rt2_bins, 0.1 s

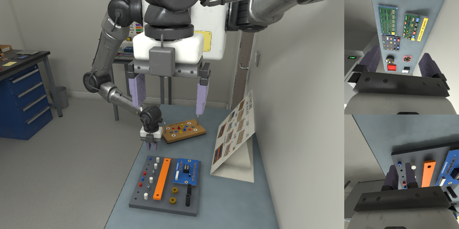R 100 -130 86, 0 0 -100, -10 100 0, 21. L 609 89 607, 0 0 -100, 0 100 0, 94. Base. Camera 948 179 779, -84 -21 -50, -24 97 0

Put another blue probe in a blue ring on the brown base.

0 131 127 124 128 128 128 199 128 128 128 128 128 128 0 128 128 128
